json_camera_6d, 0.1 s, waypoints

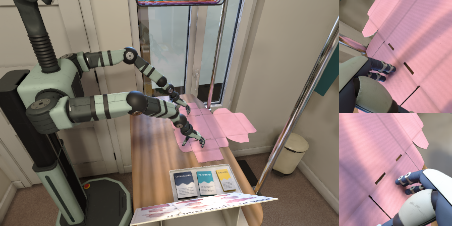R 125 169 1076, -10 80 59, 98 -3 20, 81, tips 12 -11 103, 18 89 104, 4 99 103, -11 90 102. L 75 1 1296, -9 80 59, -98 4 -20, 81, tips 13 10 103, 18 -89 104, 3 -98 104, -11 -90 102. Base. Camera 1661, 1 -80 -60
{"right": {"position": [0.125, 0.169, 1.076], "rotation": [-0.181, -0.594, 0.784, 0.979, -0.031, 0.202], "gripper": 0.081, "thumb": [0.012, -0.011, 0.103], "index": [0.018, 0.089, 0.104], "middle": [0.004, 0.099, 0.103], "ring": [-0.011, 0.090, 0.102]}, "left": {"position": [0.075, 0.001, 1.296], "rotation": [0.185, 0.594, -0.783, -0.979, 0.037, -0.203], "gripper": 0.081, "thumb": [0.013, 0.010, 0.103], "index": [0.018, -0.089, 0.104], "middle": [0.003, -0.098, 0.104], "ring": [-0.011, -0.090, 0.102]}, "base": [0.000, 0.000, 0.000]}

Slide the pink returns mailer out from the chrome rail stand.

{"right": {"position": [0.090, 0.176, 1.072], "rotation": [-0.194, -0.593, 0.781, 0.973, -0.018, 0.228], "gripper": 0.077, "thumb": [0.013, -0.011, 0.103], "index": [0.018, 0.089, 0.104], "middle": [0.003, 0.088, 0.106], "ring": [-0.011, 0.090, 0.102]}, "left": {"position": [0.039, 0.009, 1.291], "rotation": [0.192, 0.589, -0.785, -0.975, 0.024, -0.221], "gripper": 0.081, "thumb": [0.013, 0.010, 0.103], "index": [0.018, -0.089, 0.104], "middle": [0.004, -0.088, 0.106], "ring": [-0.011, -0.090, 0.102]}, "base": [0.000, 0.000, 0.000]}
